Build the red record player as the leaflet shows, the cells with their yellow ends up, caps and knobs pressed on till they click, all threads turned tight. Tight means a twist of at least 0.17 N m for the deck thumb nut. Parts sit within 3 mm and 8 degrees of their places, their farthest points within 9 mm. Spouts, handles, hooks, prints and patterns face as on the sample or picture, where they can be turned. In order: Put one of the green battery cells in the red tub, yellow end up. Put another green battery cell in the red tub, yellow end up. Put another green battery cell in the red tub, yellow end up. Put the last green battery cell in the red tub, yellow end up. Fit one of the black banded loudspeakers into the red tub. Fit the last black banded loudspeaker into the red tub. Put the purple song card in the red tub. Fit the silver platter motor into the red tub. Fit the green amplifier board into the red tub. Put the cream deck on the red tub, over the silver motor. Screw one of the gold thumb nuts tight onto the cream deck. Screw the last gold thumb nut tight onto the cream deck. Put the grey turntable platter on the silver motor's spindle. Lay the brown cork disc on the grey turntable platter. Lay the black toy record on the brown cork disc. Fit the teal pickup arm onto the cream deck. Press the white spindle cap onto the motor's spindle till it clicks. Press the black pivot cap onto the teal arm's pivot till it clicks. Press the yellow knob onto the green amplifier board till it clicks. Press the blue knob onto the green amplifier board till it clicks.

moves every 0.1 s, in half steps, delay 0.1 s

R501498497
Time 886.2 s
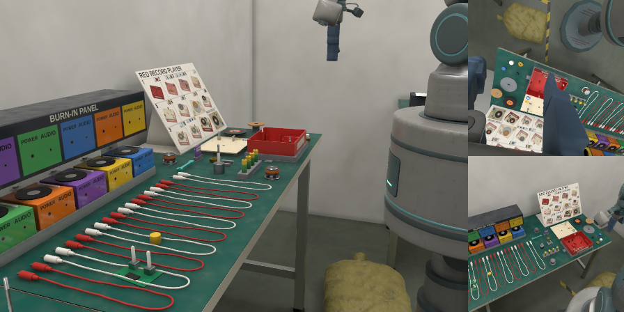C516 R576520582500600501473501404090e609406508

R501496497
hold
Re501508497
hold
Re503516492
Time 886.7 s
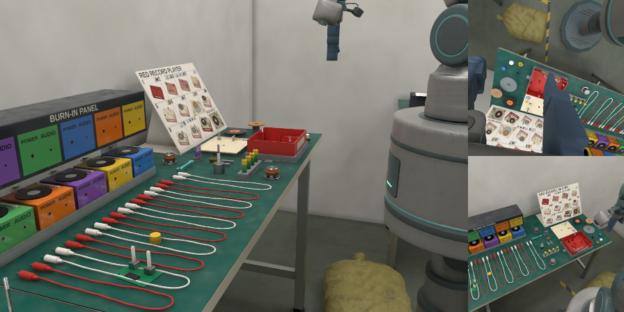C516 R575520582500600501473500404090e609406507

Re503518492
Re504524490
Re504524490
Re504528490
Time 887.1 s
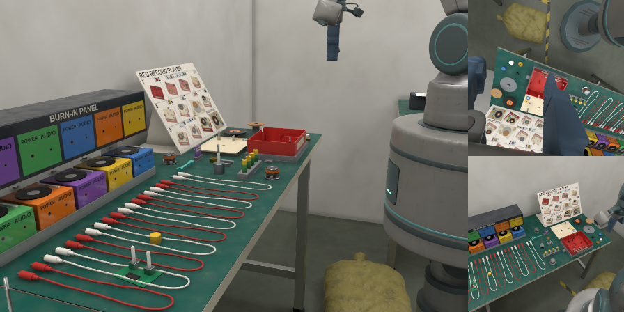C516 R575520582500600501473501404090e610410505

Re506530489
Re506534487
Re506536487
Re506538487
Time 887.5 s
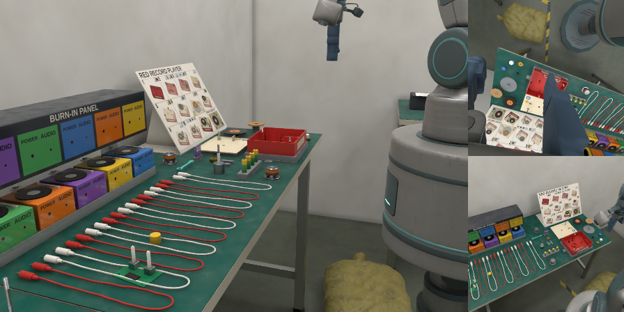C516 R576520582500600501473501404090e611416503

Re506540489
Re504542490
Re504542490
Re504542490
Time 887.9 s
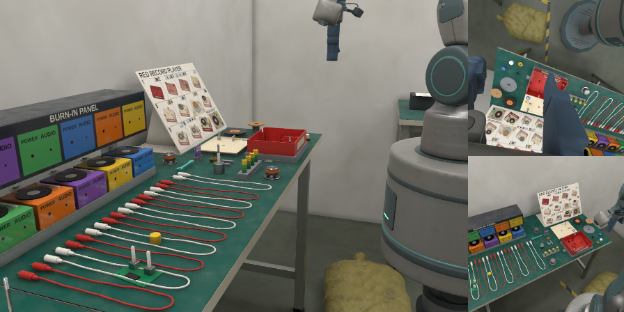C516 R576520582500600501473501404090e613424500

Re503542492
Re503542492
Re502542495
Re502542495
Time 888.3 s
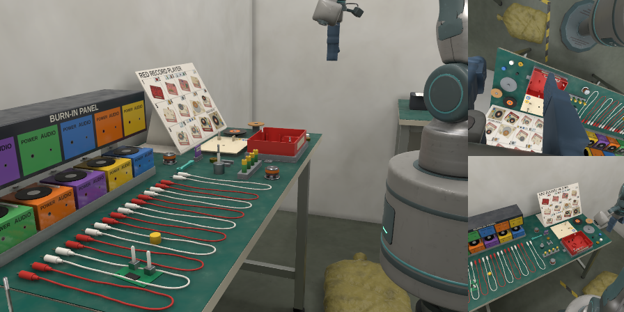C516 R576520582500600501473501404090e614432498

Re502542495
R502498499e501542497
Re501542497
Re501542497
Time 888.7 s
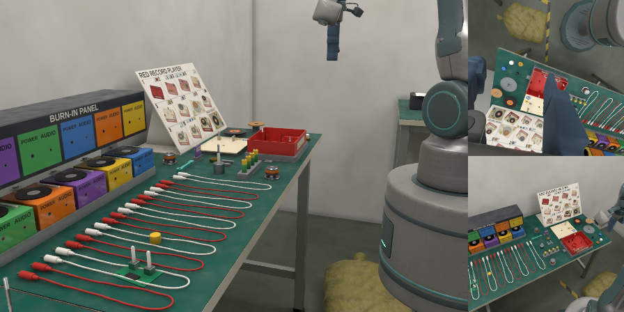C516 R576520582500600501473501404090e614440496

Re501542497
Re499542498
Re500542500
Re500544500
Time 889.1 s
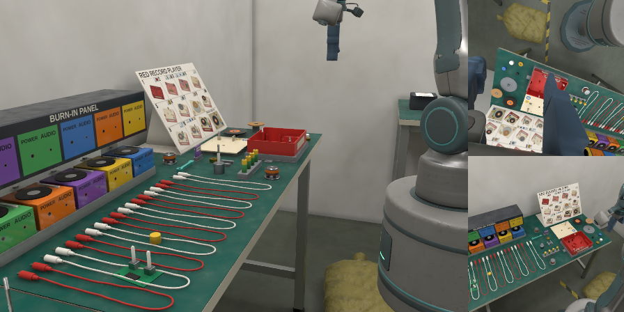C516 R576520582500600501473501404090e615449495

R501498497e498536501
Re499528503
Re499520503
R501500497e499518503
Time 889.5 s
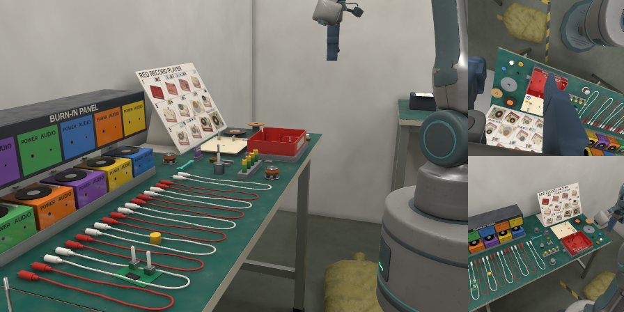C516 R576520582500600501473501404090e615456495

Re499514503
R501500497
hold
hold
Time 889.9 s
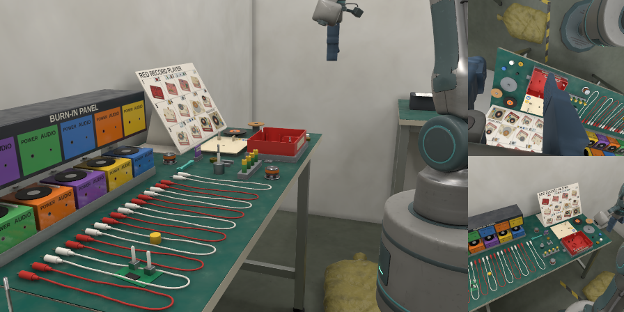C516 R576520582500600501473501404090e615459495

R492506490500502500460
R481516484500502500460
R464530474500504500460
R449542464500506500500
R437554454498508501460
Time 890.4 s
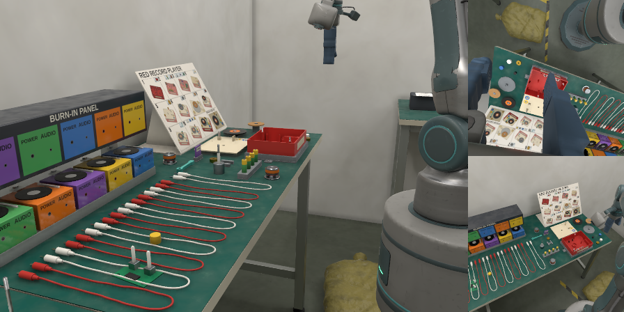C516 R572524580500600500472500404074e614459495

R429560451499508503476
R426562450499510503500
R425562448501510502500
R425562448499508503500
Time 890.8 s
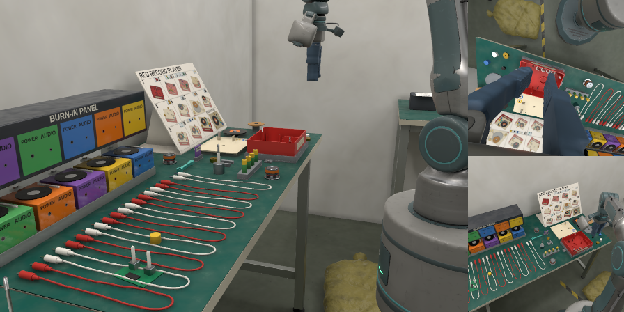C516 R557536571500600500466500406026e611459493

R425564448499508503500
R424564451498510501500
R424562451498510501500
R424562451499508503500
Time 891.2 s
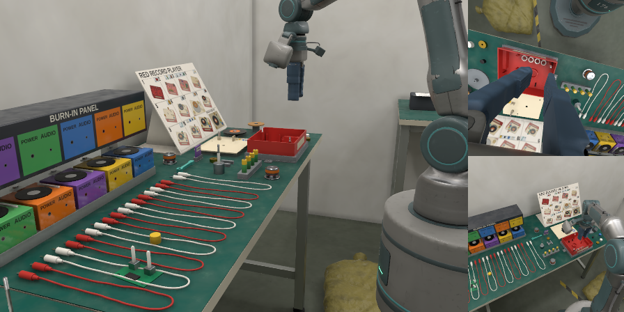C516 R542549561500600499460499408026e605460495

R425562448499508503500
R425562448499508503500
R427562452499510503500
R435556455499508503500
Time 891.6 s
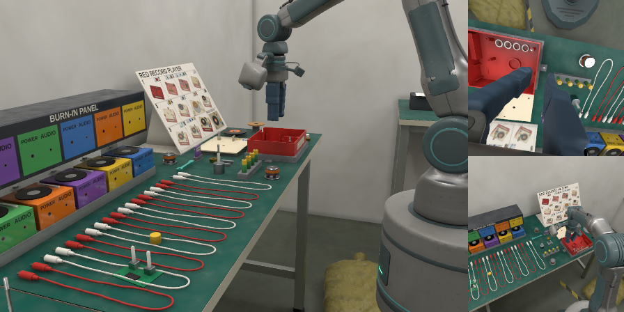C516 R526562551500600498454498411026e596463497

R444546462499506503500
R459536473499504503500
R476528484
R490520491
